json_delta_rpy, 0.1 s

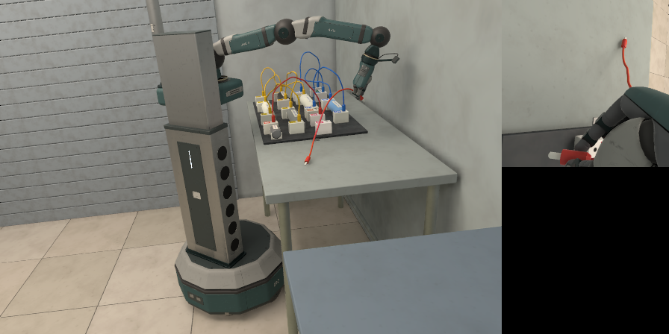R 285 -575 975, 49 31 -81, -87 22 -44, 2, tips 16 36 124, 16 59 125, 7 45 63. Base. Camera -1233 -1172 1371, 72 57 -39, 58 -81 -10

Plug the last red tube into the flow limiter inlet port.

{"arm": {"position": {"x": -6.0, "y": 20.8, "z": -1.9}, "rotation": {"roll": 3.9, "pitch": 3.1, "yaw": -2.5}, "grip": 0.00}}
